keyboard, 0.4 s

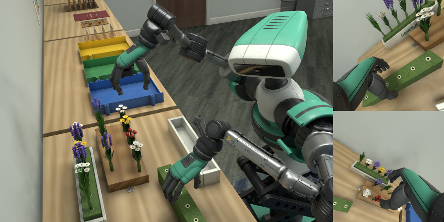R -126 452 867, 0 100 0, -97 0 -22, 62, tips 15 8 124, 24 85 126, 6 85 125, -10 40 66, -22 39 60. L 11 710 697, 0 100 1, 93 0 36, 72, tips 15 -4 124, 21 -90 125, 4 -91 125, -12 -91 122, -28 -92 108. Base. Camera 807, -3 53 85, 100 5 0

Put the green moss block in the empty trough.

L> f3
